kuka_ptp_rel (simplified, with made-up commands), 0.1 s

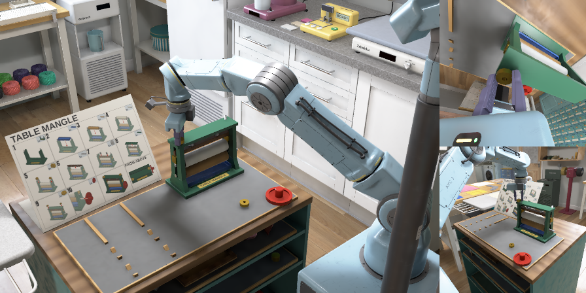R joints -31 50 -25 60 -6 88 121, 672 214 205, 0 0 -100, 66 -75 0, 26. Torso joints 547. Base. Camera -486 949 1005, 68 -51 -52, -61 -79 -2

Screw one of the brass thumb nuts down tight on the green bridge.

PTP_REL {A1 -0.68, A2 0.00, A3 -1.42, A4 0.53, A5 1.15, A6 -0.08, A7 4.78}
GRIP(0.0)
